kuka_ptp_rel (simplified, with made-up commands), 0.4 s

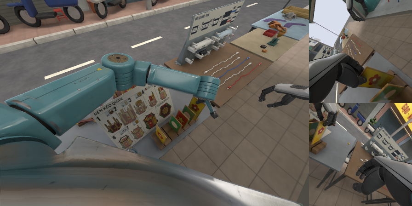R joints 78 71 -82 81 107 -48 -37, 520 -430 238, 3 -1 -100, 81 59 2, 21, tips 15 29 124, 24 65 125, 6 65 125. L joints 80 -3 -95 85 40 -71 54, 464 -126 206, 14 17 -98, -78 63 0, 0, tips 15 -38 124, 24 -54 125, 7 -53 125. Torso joints 403. Base. Head 15 56. Camera 108 18 647, 54 15 -83, 26 -97 0

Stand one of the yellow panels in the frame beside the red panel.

R: PTP_REL {A1 0.06, A2 0.00, A3 0.02, A4 -0.01, A5 -0.01, A6 -0.07, A7 0.02}
R: GRIP(22.0)
L: PTP_REL {A1 0.82, A2 0.26, A3 1.99, A4 0.99, A5 0.96, A6 -1.82, A7 -1.14}
L: GRIP(0.4)
